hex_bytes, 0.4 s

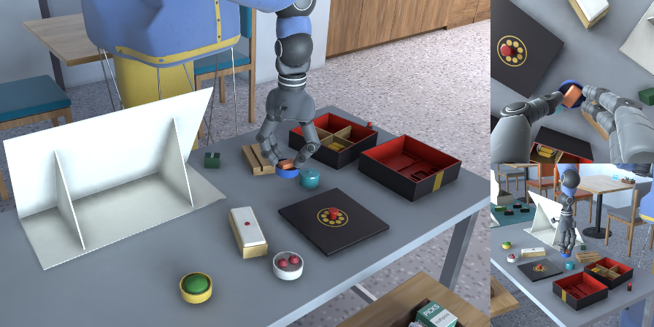R 99 565 959, -1 100 1, -89 -1 45, 32, tips 0 -27 176, 15 27 178, -15 27 178. Camera 653, 0 52 85, 100 0 0

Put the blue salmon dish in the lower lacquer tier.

3A36726EA7D77FD709E4080082C7F48007EF7FC8007EF7FE
